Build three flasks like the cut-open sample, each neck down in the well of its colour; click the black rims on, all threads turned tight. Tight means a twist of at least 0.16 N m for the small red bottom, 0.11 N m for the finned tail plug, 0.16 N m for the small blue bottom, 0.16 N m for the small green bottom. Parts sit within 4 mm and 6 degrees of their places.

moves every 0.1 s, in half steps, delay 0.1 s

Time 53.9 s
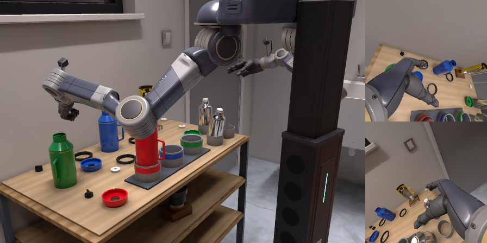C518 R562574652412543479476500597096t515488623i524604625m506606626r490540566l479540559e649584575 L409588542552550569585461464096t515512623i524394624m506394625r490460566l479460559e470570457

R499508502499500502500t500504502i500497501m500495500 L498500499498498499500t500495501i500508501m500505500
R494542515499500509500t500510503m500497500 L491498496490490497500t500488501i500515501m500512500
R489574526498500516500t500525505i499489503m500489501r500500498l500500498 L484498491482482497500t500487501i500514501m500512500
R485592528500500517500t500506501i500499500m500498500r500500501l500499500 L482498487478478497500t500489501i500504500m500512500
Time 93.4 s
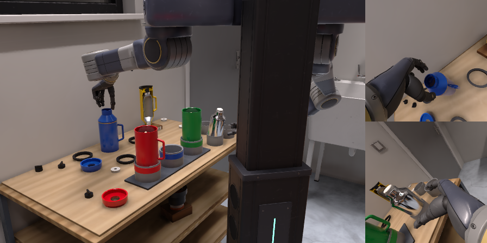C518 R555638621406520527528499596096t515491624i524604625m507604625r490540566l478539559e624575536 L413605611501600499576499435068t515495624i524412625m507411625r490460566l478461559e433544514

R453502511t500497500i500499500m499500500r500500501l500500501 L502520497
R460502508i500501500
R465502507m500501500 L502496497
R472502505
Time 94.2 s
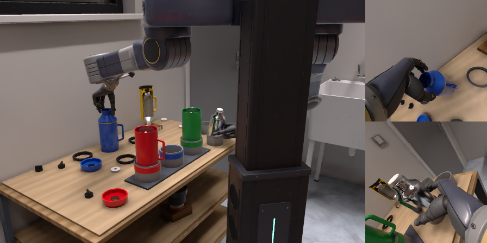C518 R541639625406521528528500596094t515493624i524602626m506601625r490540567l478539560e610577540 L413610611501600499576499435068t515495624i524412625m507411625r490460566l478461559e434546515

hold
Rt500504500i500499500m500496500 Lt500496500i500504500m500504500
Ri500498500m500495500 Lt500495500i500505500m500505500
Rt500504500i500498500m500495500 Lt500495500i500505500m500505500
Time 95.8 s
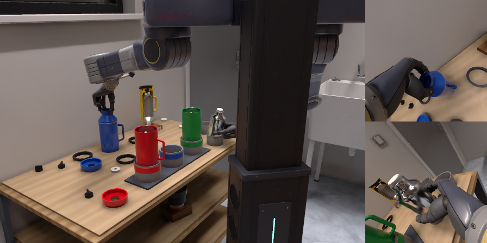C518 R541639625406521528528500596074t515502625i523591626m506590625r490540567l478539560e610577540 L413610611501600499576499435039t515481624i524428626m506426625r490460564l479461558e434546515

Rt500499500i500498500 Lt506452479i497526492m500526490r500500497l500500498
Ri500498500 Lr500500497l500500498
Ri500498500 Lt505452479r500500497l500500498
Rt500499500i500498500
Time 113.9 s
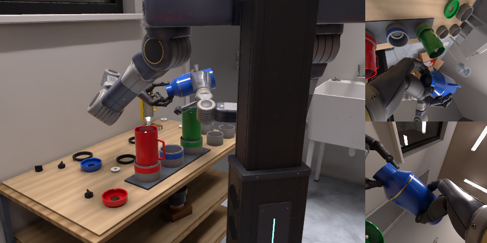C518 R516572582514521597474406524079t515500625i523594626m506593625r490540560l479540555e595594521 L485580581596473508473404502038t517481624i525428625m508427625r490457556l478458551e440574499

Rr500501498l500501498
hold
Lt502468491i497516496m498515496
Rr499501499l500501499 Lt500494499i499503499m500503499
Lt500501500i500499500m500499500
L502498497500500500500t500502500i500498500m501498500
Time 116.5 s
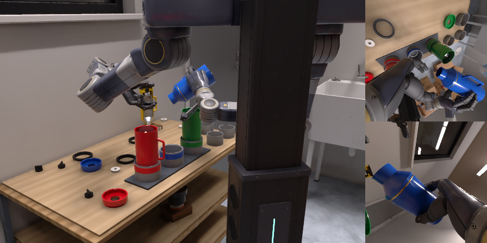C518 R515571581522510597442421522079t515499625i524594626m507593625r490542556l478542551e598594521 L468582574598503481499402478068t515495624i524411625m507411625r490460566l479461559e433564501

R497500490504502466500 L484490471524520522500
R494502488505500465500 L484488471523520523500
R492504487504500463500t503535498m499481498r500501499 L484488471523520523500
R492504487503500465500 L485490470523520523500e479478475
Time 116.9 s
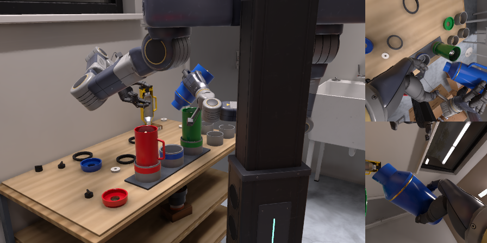C518 R513571579525500597423439520079t515499625i524594626m507593625r490542556l478542551e599593522 L463581568592525469511409461068t515495624i524411625m507411625r490460566l479461559e430561497

R492506487503500465500 L485490470523520523500e473468469
R493506485504500463500 L485488470521520522500e479476471
R493506485505500465500 L486490471522520521500e485488472
R492508487504498466500t499535498 L489490470524520522500
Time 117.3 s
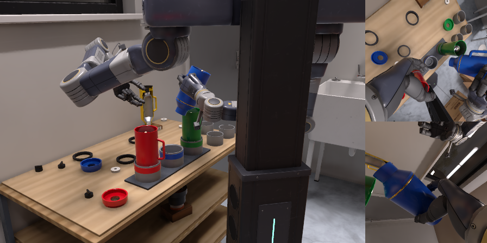C518 R511572577524491597409463519079t517499625i523594626m506593625r490543556l478542551e601593522 L459580561580546462519420443068t515495624i524411625m507411625r490460566l479461559e425556491

R492508487504498463500 L491490471523520523500
R490508486504500463500 L490490473523520523500
R490510486505498465500 L491490474522520521500
R490510486505498465500t498535498i500484501e499494512 L491492474522520521500
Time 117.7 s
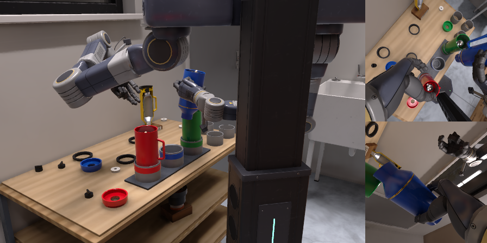C518 R508574574519482597402489518079t517499625i523594626m506593625r490543556l478542551e601593522 L455579556564566460521435427068t515495624i524411625m507411625r490460566l479461559e422555483

R492510487504498463500e496492512 L493492475524520522500
R491510489504498463500e495494511 L495492477524520522500
R490510486505496465500e495494511 L496494478524520522500
R490512486505496465500t497535498 L496494478522520521500
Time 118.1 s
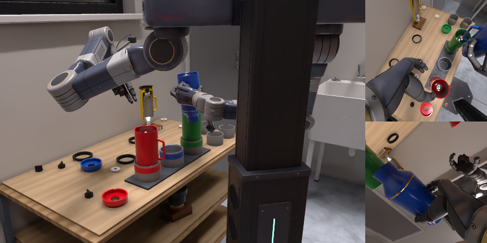C518 R505577572513476596402513516079t517499625i524594626m507593625r490543556l478542551e601591524 L453578551548580464519451415068t515495624i524411625m507411625r490460566l479461559e421556476

R491512489505496465500 L495494479522520521500
R493510490505496465500 L497494480524520522500
R493508490504498471500 L498496482519516518500
R497504493502498484500 L501496488510508510500
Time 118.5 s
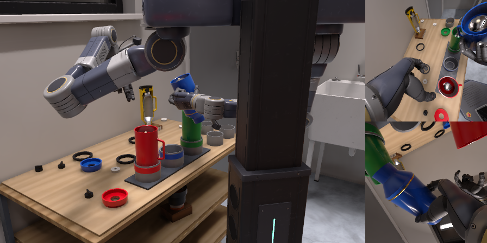C518 R502580569501469595410541514079t515499625i524594626m507593625r490543556l478542551e600590527 L450578547527593475510472405068t515495624i524411625m507411625r490460566l479461559e422558468

L502498497
hold
hold
hold
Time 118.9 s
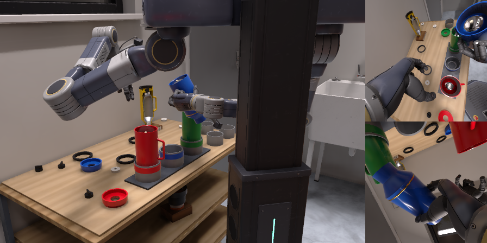C518 R502580569499469595412545513079t515499625i524594626m507593625r490543556l478542551e599590527 L450578547524594477509475404068t515495624i524411625m507411625r490460566l479461559e422559466

R496504495503500485500 L500496490510508510500e501500481
R491510491506496470500 L498496482521518519500
R493510490508494464500 L499496480524520522500
R493512490507494463500t500534498m499481498 L500496483525518520500
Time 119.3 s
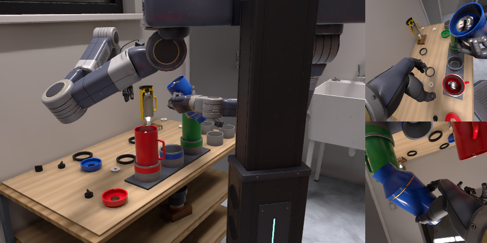C518 R500582568492467594419557513079t515500625i524594626m507593625r490543555l478542551e598589529 L449578545514598485502485401068t515495624i524411625m507411625r490460566l479461559e423560461

R491512491507494463500 L501496488522516518500
R492512494507494466500 L503498492517514514500
R493512495507494466500 L503500495509508509500
R493510495510494465500
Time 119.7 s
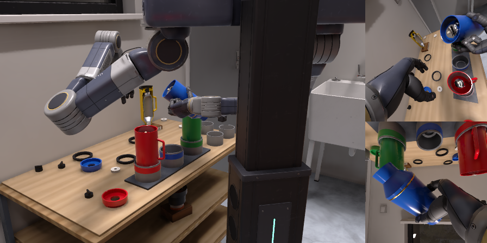C518 R497585566479466592437577514079t515500625i524594626m506593625r490543555l478542551e596586532 L448577543501600499492499400068t515495624i524411625m507411625r490460566l479461559e427565453

R493510493510492465500e485480524
R495510494509492467500
R495508497507494473500
R497508498506494482500
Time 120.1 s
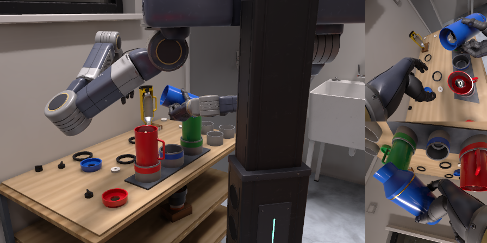C518 R494588565465468588458589516079t515500625i524595626m506593625r490543555l478542551e593583537 L448578543500600499492499400068t515495624i524411625m507411625r490460566l479461559e427565453

R497506498500494500500
R495508497494492518500
R494510498490492527500
R494510498490490532500
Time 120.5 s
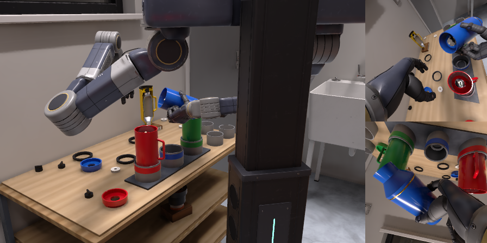C518 R493590565461468586456589514079t515500625i524595626m506593625r490543555l478542551e594582537 L448578543500600499492499400068t515495624i524411625m507411625r490460566l479461559e427565453

R492510497488490534500
R492510497487490532500
R494510498485488531500
R496510499485488531500
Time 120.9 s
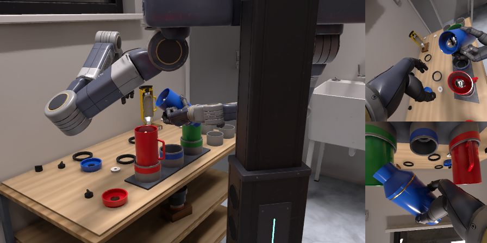C518 R491593565464466587432573500079t515500625i524595626m506593625r490543555l478542551e599585533 L448578543500600499492499400068t515495624i524411625m507411625r490460566l479461559e427565453

R498508499485488531500
R498508499486488530500
R497508498485486528500
R497508500484486530500e515504489
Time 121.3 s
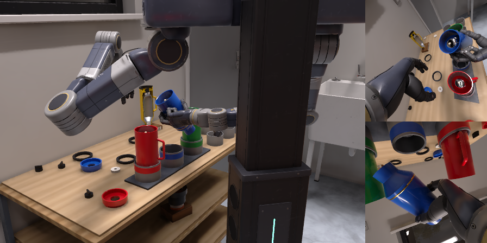C518 R490595565464468587419557487079t515500625i524594626m506593625r490543555l478542551e605588529 L448578543500600499492499400068t515495624i524411625m507411625r490460566l479461559e427565453

R499508502482488529500
R500506500480486528500
R500506500480486528500
R500506500480486528500
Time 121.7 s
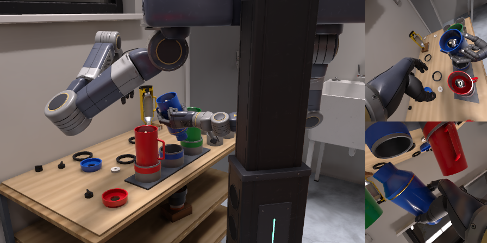C518 R488598565461472588410532470079t515500625i524594626m506593625r490543555l478542551e608589527 L448578543500600499492499400068t515495624i524411625m507411625r490460566l479461559e427565453

R500504500480486528500
R503504500481486526500
R503502500482486522500
R501500498484488518500
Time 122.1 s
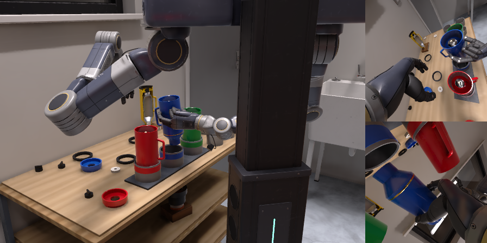C518 R488600566457476587410511459079t515500625i524594626m507593625r490543555l478542551e609585532 L448578543500600499492499400068t515495624i524411625m507411625r490460566l479461559e427565453

R501500498490494510500
hold
R504498498
hold
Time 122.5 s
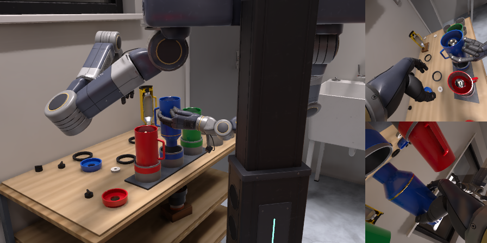C518 R488600566454480586412500453079t515500625i524594626m507593625r490543555l478542551e608582535 L448578543500600499492499400068t515495624i524411625m507411625r490460566l479461559e427565453

R504500498502500501500
R504520498502500504500
R505542496504500505500
R503554495505500503500
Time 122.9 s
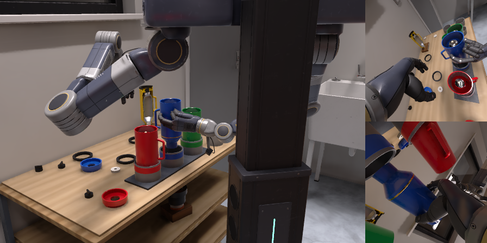C518 R488604566454478586412500453079t515500625i524594626m507593625r490543555l478542551e608582535 L448577543500600499492499400068t515495624i524411625m507411625r490460566l479461559e427565453

R502554497
R504546498
R504536498
R501528498
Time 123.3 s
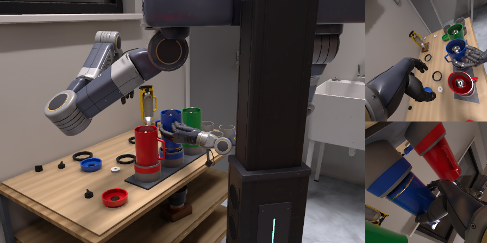C518 R489615565455476586412500453079t515500625i524594626m507593625r490543555l478542551e602584534 L448578543500600499492499400068t515495624i524411625m507411625r490460566l479461559e427565453

R503522500
R504518501t501533498i498483500m500481498
R503516500
hold
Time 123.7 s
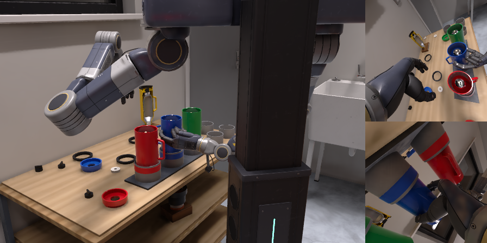C518 R489620565455476586412499453079t516500625i523594626m507593625r490543555l478542551e599585534 L448578543500600499492499400068t515495624i524411625m507411625r490460566l479461559e427565453

hold
hold
R503502500t500517501i500492501m500490500 L492530504502506497500t500494500i500506500m500505500
Rt500499500i500499500m500499500 L480562511503512492500e529536479
Rt500498500i500501500m500501500 L474578513503510492500i500506500m500505500
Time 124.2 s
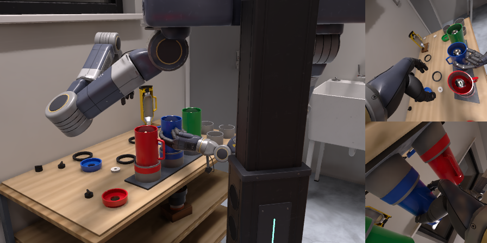C518 R489621565455476586412499453080t515499625i523594626m506593626r490543555l478542551e598585533 L447580544501600500490500401066t515494624i524413625m506412625r490460566l479461559e429567452

Rt500497500i500502500m500502500 L472586515502508494500t500495500
Rt500497500i500504500m500503500 L474590516502506497500t501480498i499510500m500510499r500500498l500499498
R505498493t500493499i500505500m500510500r500499502l500499501 L475590514503506500500t500493500i500504500m500504500r500501500l500499500e527530500
R520492465t500493499i500508499m500513500r500498506l501498505 L474590513t500504500i500498500m500499500r500500501l500500501e520522502
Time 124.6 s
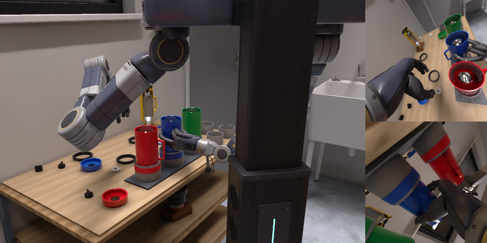C518 R489621565455476586412500453087t515495625i523598625m506596626r490543555l478542551e598585533 L441600547506600501483502401049t515484624i524420625m506419625r490460565l479461559e437576450

R537488433i501506499m500509500r500499504l500499503 L474588513502502501500
R543486422t500497499m500502499r500499503l501498505 L476588513500502503500
R540488430499500502500r500499505l500500503 L479590512500502503500i500499500
R530490455493504500500m500499500l500500502 L480592511499502504500
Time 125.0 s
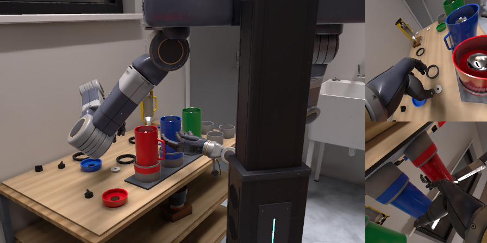C518 R495619554455476586412500453096t515489623i524606624m506608626r490541560l478540555e607587529 L435620551506600501480502402053t515487624i524419625m507419625r490460566l479461560e441581451

R519490479485508497500r500500504l500500502 L483590510500500507500e512514518
R521488495476512495500 L490578507499500509500
R527484504469516495500 L495562504499500509500
R530482509469518495500 L500534500
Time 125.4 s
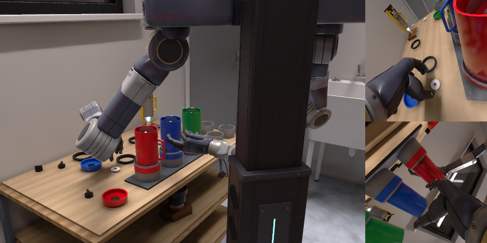C518 R500618548459487590409496458096t515488623i524606624m506607625r490540565l478540558e614588525 L431640553502600500479500402054t515487624i524419625m507418625r490460566l479461560e444585455

R532482510469520495500l501499501
R534480512468520497500
R534480514470520498500
R537480517471522499500
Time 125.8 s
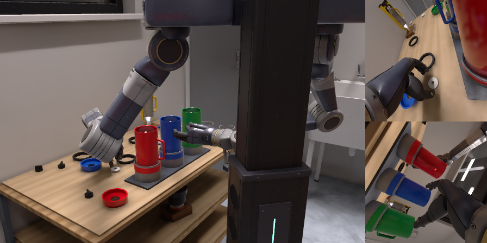C518 R508615551473512596404491474096t515488623i524606624m506607626r490540566l479539559e621589519 L430645553500600500479500402054t515487624i524419625m507418625r490460566l479461560e446586455

R539480518470524501500
R542478517470524501500
R545478520470522501500
R549476520470522504500
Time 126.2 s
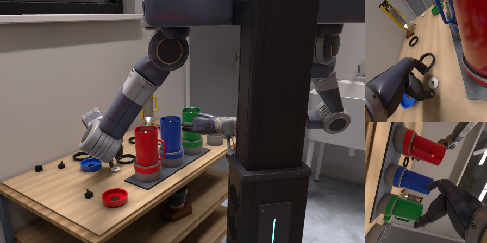C518 R516611555489534593401487493096t515488623i524606624m506607626r490540566l479539559e625589515 L430645553500600500479500402054t515487624i524419625m507418625r490460566l479461560e446586455

R551476521470524504500
R555474522470524504500e516498487
R560472523472524505500
R564470524471524506500
